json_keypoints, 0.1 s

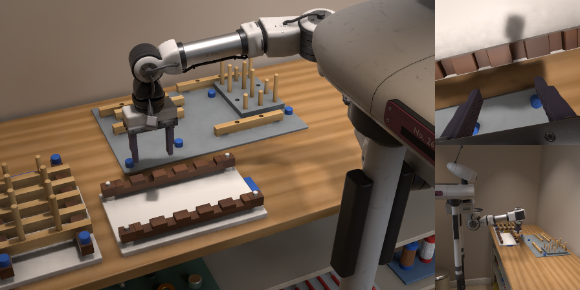R 686 297 79, 1 0 -100, 2 100 0, 69. Base. Camera -380 593 855, 76 -32 -57, -39 -92 0
{"arm": {"points": [684.4, 296.9, 199.3, 684.8, 252.7, 79.2, 686.2, 341.8, 79.5]}, "base": [0.0, 0.0, 0.000]}

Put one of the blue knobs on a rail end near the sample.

{"arm": {"points": [725.6, 321.7, 187.3, 726.3, 291.9, 67.3, 727.2, 352.0, 67.4]}, "base": [-0.1, 0.0, 0.000]}
